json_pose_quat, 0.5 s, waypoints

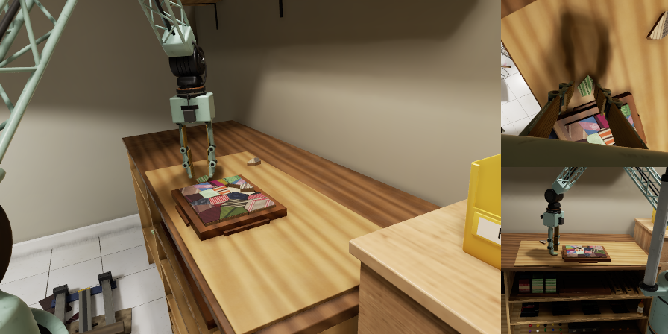R 503 642 855, 0 0 -100, 88 -48 0, 53. Base. Camera 234 -412 1230, 37 87 -33, 91 -41 -7
{"arm": {"position": [0.503, 0.642, 0.855], "rotation": [0.001, 0.861, 0.508, -0.003], "gripper": 0.053}, "base": [0.000, 0.000, 0.000]}

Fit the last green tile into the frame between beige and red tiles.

{"arm": {"position": [0.503, 0.643, 0.842], "rotation": [0.000, 0.860, 0.510, 0.001], "gripper": 0.013}, "base": [-0.001, 0.001, 0.000]}
